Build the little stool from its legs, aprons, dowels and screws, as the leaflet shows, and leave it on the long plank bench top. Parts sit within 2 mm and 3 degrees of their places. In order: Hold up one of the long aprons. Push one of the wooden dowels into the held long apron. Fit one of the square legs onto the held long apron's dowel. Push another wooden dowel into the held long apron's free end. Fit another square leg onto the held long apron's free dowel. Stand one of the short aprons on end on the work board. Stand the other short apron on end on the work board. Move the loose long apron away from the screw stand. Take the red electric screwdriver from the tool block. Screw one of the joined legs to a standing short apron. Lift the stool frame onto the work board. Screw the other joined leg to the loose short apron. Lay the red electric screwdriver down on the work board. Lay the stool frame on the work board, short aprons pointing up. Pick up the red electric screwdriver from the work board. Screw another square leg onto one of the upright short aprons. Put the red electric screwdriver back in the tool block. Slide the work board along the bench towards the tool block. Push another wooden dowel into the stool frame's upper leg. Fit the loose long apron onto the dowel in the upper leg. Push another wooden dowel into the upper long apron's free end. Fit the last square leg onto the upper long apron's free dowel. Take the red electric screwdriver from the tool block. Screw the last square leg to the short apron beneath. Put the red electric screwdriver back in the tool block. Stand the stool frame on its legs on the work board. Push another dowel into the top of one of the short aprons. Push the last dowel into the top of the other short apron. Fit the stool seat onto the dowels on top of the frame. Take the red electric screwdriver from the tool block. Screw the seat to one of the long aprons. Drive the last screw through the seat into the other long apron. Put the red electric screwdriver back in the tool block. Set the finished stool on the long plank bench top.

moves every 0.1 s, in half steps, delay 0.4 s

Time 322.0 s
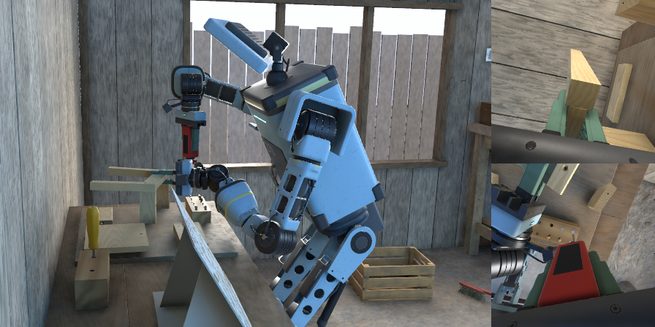C513 R457604747499600500433500574042e450553824 L428624723400501507501600499015e528653664

R500516500
R500508500
L500498500
hold
hold
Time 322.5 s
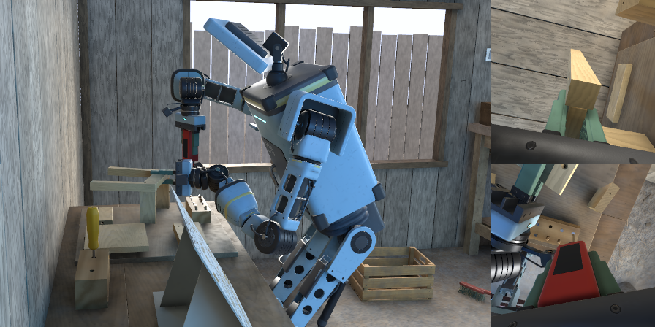C513 R457608747499600500433500575042e449556824 L428624723400501507501600499015e528653664

R502502500
R502504500
R502506500
R500508500
hold
hold
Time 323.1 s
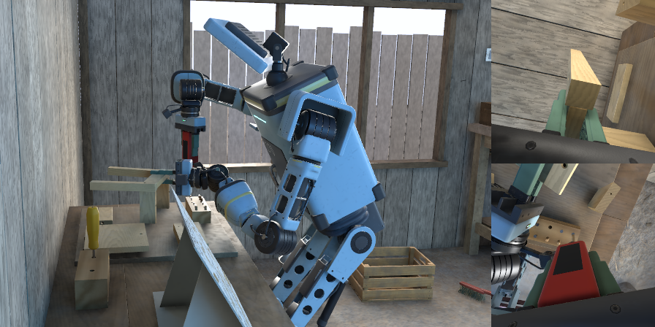C513 R457609747499600500433500575042e449556824 L428624723400501507501600499015e528653664

hold
hold
R500498502
R500494502
R502488502
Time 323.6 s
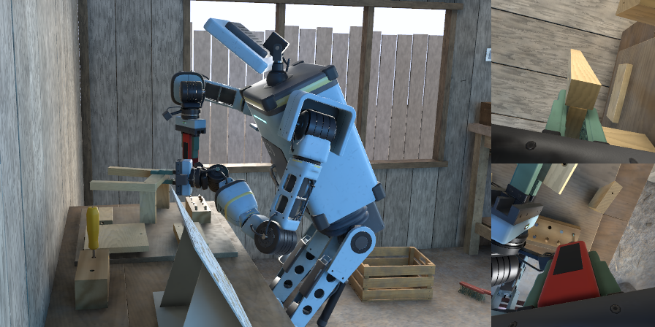C513 R457610747499600500433499575042e449557824 L428624723400501507501600499015e528653664

R500484500
R500482500
R500480500
hold
R500492500
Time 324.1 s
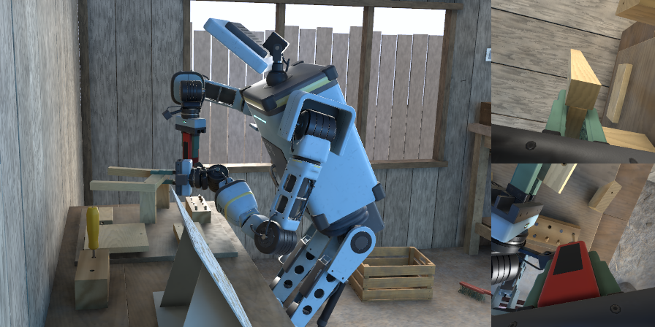C513 R457609747499600500433500575042e449557824 L428624723400501507501600499015e528653664

hold
hold
R502488500
R502474500
R500460500
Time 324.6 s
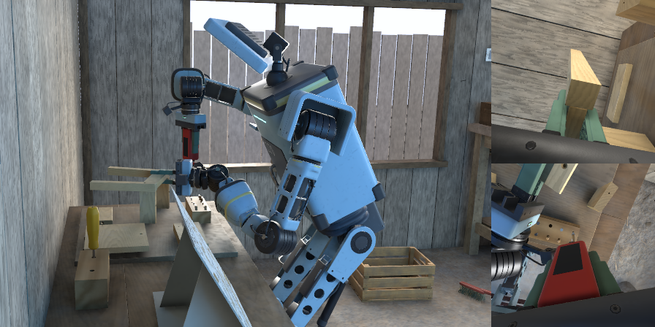C513 R457606747499600500433500575042e450555824 L428624723400501507501600499015e528653664

R498454500500502500500e508472499
R484448500500512500500e510468499
R464444503500522500500e510472501 L500498502
R442434506500536500500e510472501 L496492517
R426424508500548500500e509470495 L491484538
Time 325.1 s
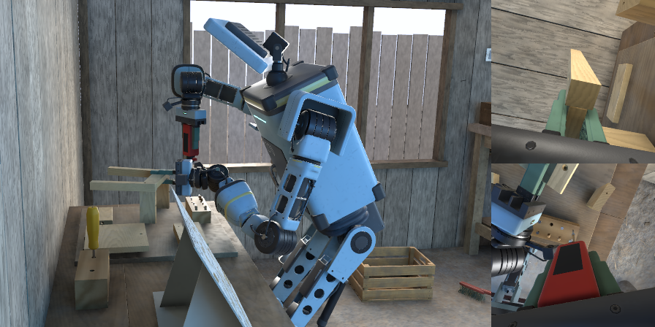C513 R457601747499600500433500575042e450553824 L428624723400501507501600499015e528653664

R418422509502552500500e509468489 L489480554
R420424509502552500500e508468483 L488484558
R432430507500544502500e508468481 L491502540
R446446505500536502500e506474481 L496522517
R470470502500520502500 L501520504
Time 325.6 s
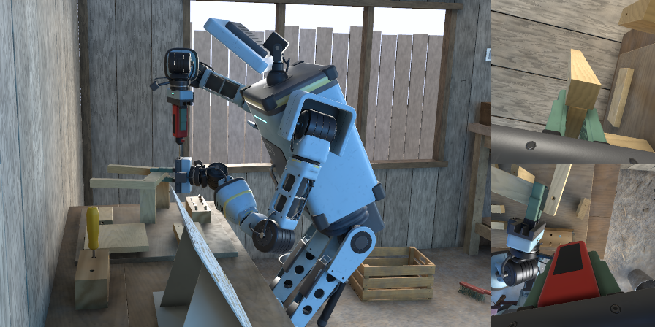C513 R446585748500600500455500589042e453545824 L427622727400501506501600499015e526652668

hold
hold
hold
L503502522500502502500
L504504542500504502500
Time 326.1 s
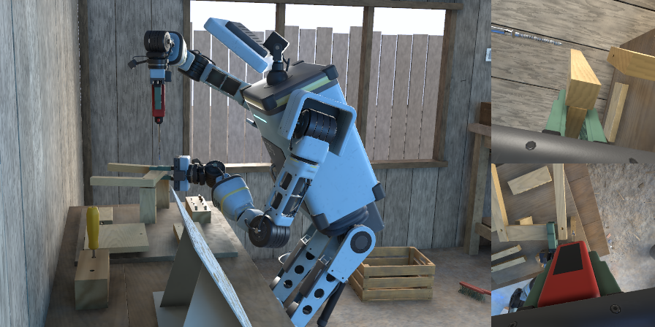C513 R430570750500600500489500599042e454538819 L425624735400501507501600499015e524652675

L504512542500504500500
L502518528500504500500
L502522512
L500522502498500498500
L500534500497500494500
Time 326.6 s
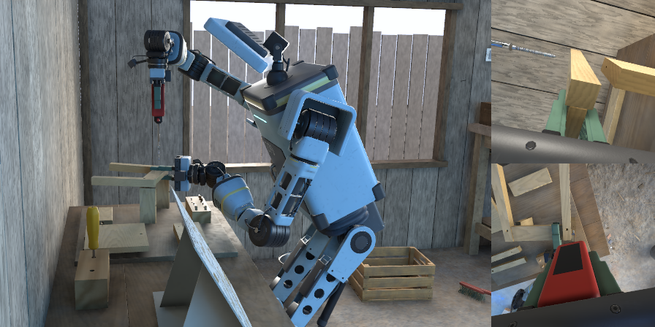C513 R430570750500600500489500599042e454538820 L426624740400500508500600500015e524652678

L500546500495500493500
L502550500
hold
L500550500495500491500
hold
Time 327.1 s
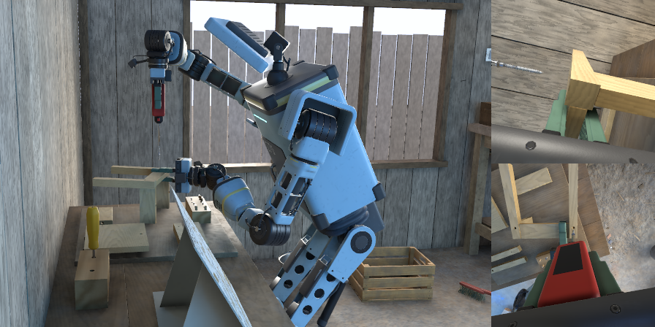C513 R430569750499600500489500599042e454538820 L426627744400500510500600500015e524652680

hold
R494516501
R492534503
R492532503500500498500
R494520503
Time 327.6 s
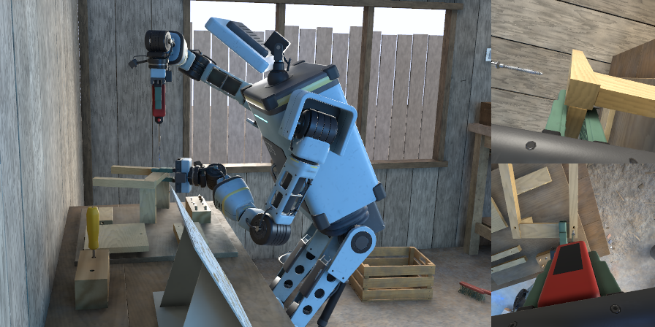C513 R431570750500600500489500599042e454539820 L426627744400501510500600499015e524652680

R496518501
R496524501
R496528501 L500554498
R496528503 L500556498
R496516501
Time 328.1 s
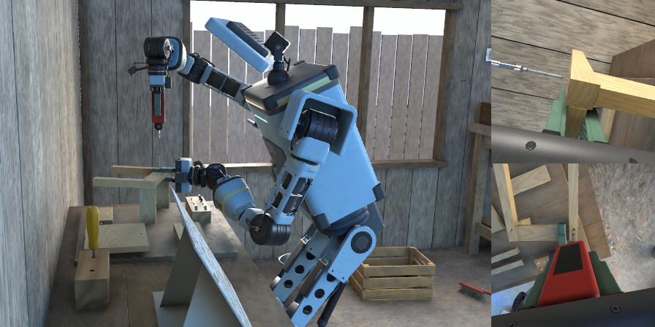C513 R430576750500600500489500599042e453542821 L426627744400501510501600499015e524652680

hold
R494500501
hold
L500558500
hold
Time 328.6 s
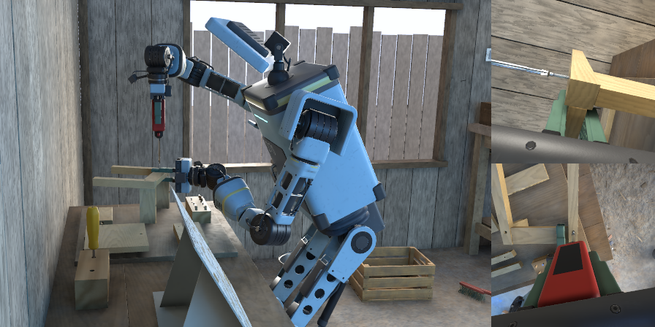C513 R430582750500600500489500599042e452545822 L426627744400500510500600499015e524652680

R494500501
R490500501
hold
hold
hold
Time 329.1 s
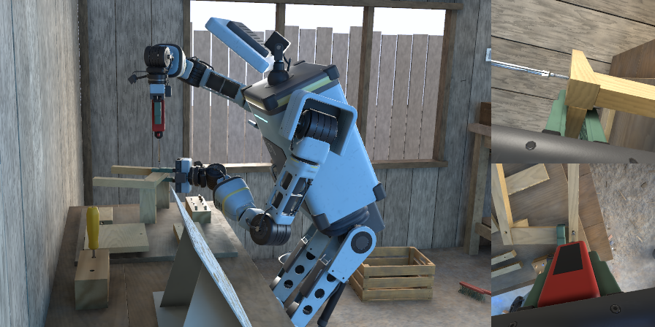C513 R430582750500600500489500599042e452545822 L426627744400500510500600499015e524652680

R496502501
R496506501
R494512503
R494518503
R494524501
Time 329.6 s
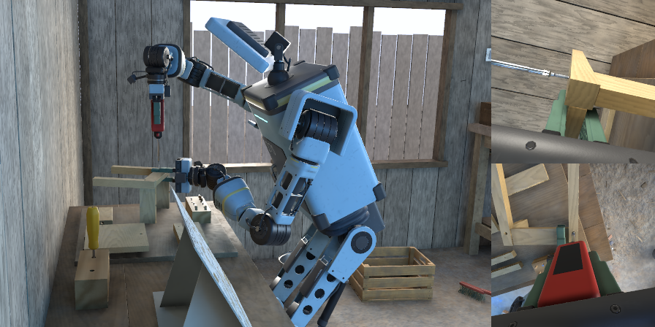C513 R429582750500600500489500599042e452545822 L426627744400500510500600499015e524652680

R494526501
R494532501
R494536503
R493538505
R492540503
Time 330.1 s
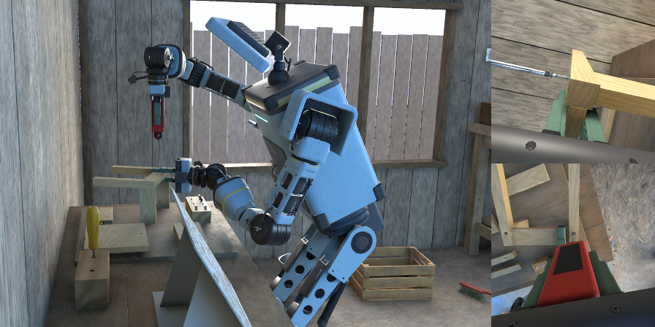C513 R430583750499600500489500599042e452546822 L426627744400500510500600499015e524652680

R492542503
hold
R490542501
R490542501
R490542501
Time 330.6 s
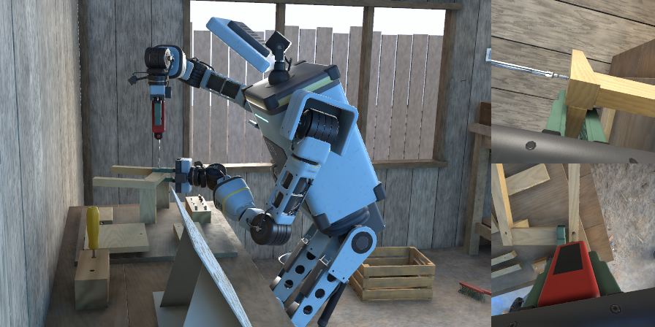C513 R430583750500600500488500599042e452546822 L426627744400500510500600499015e524652680

hold
hold
R490542501
R490542501
R490542501
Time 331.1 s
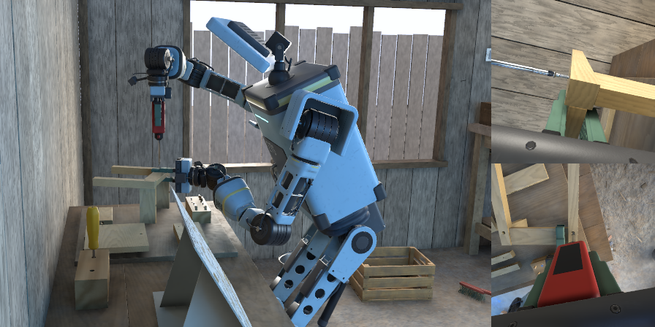C513 R430584750500600500488500599042e452546822 L426627744400500510500600499015e524652680

R490542501
R490542501
R490544501
hold
hold
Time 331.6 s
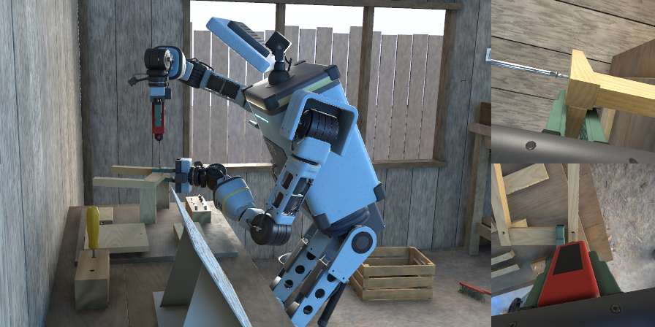C513 R430584750500600501488499599042e451547822 L426627744400500510500600499015e524652680

hold
R490542501
R490544501
hold
hold
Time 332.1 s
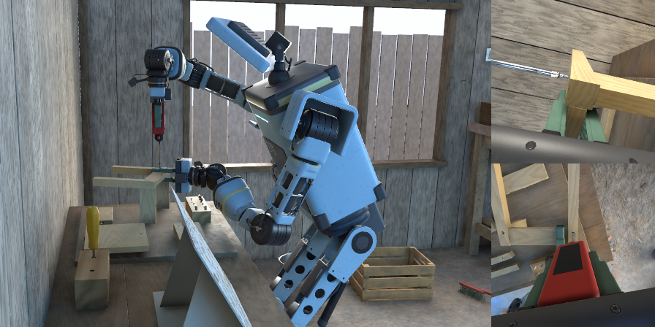C513 R430585750500600501488499599042e451547822 L426627744400500510500600499015e524652680

R490544501
hold
hold
R490544501
hold
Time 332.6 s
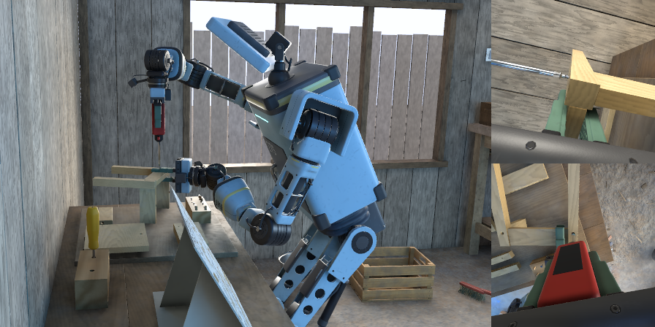C513 R430585750500600501488499599042e451547822 L426627744401500510500600499015e524652680

R490544501
hold
R490544501
hold
R490544501
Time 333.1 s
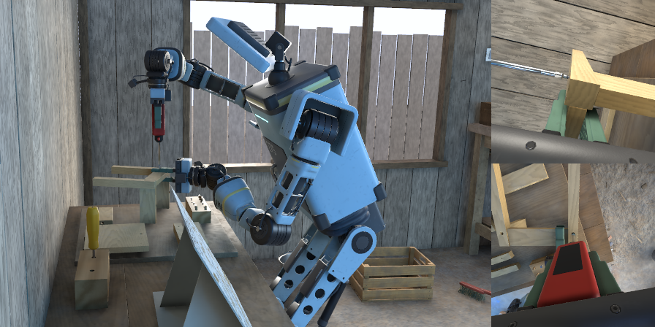C513 R430586750500600501488499599042e451547822 L426627744401500510500600499015e524652680

hold
R492544501
hold
hold
R490544501
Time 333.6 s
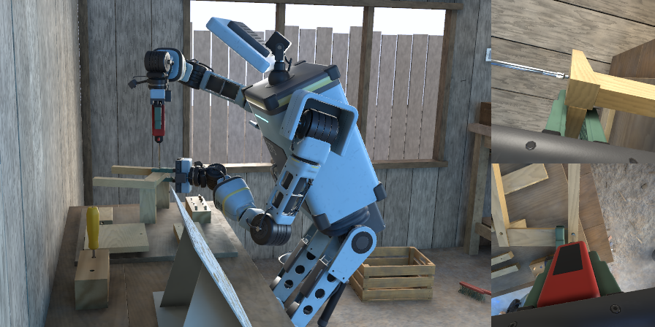C513 R430586750500600501487499599042e451548822 L426627744401500510500600499015e524652680

hold
R490544501
hold
hold
R490544501
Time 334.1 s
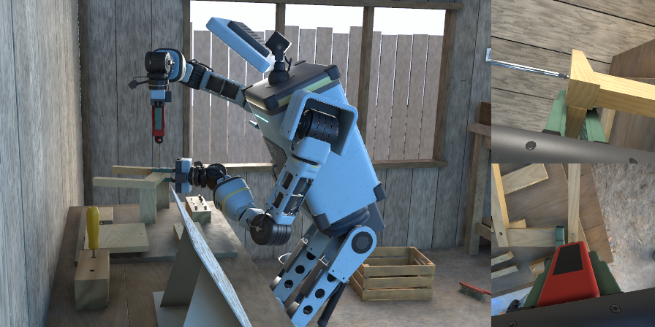C513 R430587750499600501487499599042e451548822 L426627744401500510500600499015e524652680

hold
R490544501
hold
R492544501
hold
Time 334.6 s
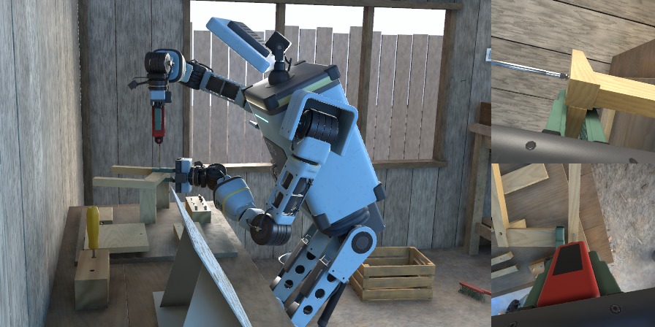C513 R430587750500600501487499599042e451548822 L426627744401500510500600499015e524652680

R490544501
hold
hold
hold
hold
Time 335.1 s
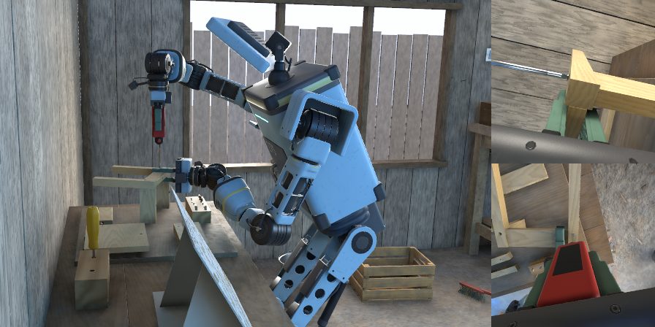C513 R430588750499600501487499599042e451548823 L426627744401500510500600499015e524652680

hold
hold
R492542501
hold
R490544501
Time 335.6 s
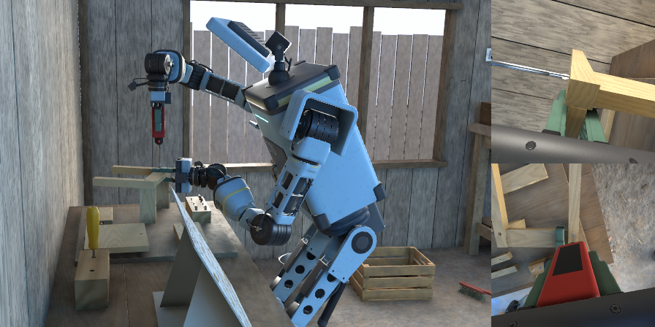C513 R430588750500600501487499599042e451548823 L426627744401500510500600499015e524652680

hold
R490502501500500500500 L492504501500500500500
hold
R494504501
hold
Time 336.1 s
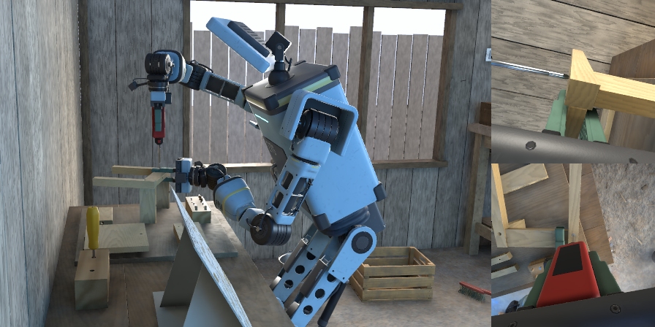C513 R430588750499600501487499599042e451548823 L426627744401501510500600499015e524652680

hold
hold
hold
hold
hold
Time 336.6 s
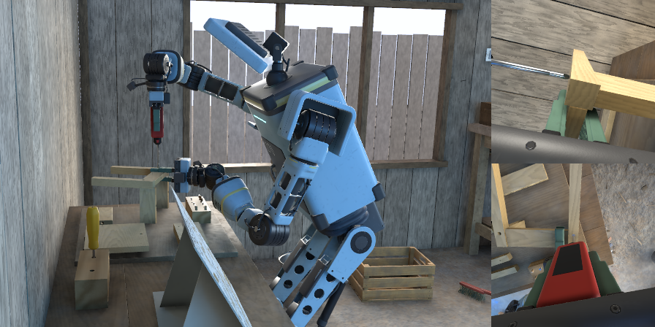C513 R429588750499600501487499599042e451548823 L425627744401500511500600500015e524652680

hold
hold
L500500500
hold
hold
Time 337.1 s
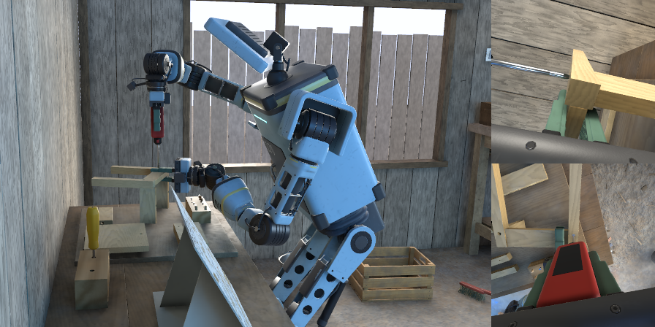C513 R429588750499600501487499599042e451548823 L425627744401500511500600500015e524652680

hold
R500510500 L500500500500500500511
R500516500 L499500494
L498504466
L493510432
